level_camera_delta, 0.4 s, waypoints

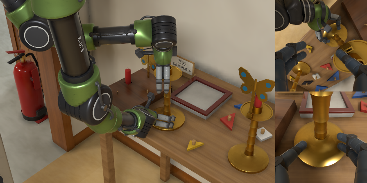R 66 1033 1216, 58 55 60, 76 -9 -64, 61, tips 0 -38 145, 12 40 147, -12 41 146. L 63 839 1160, 0 100 0, 4 0 100, 60, tips 0 39 145, 12 -38 146, -12 -38 146. Base. Camera 1823, -1 60 80, 100 2 0

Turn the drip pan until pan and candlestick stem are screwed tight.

R500507499499500500501t500498501i500500500m500498501 L495500579500500501499t500499500i500500500m500500500 B500500500
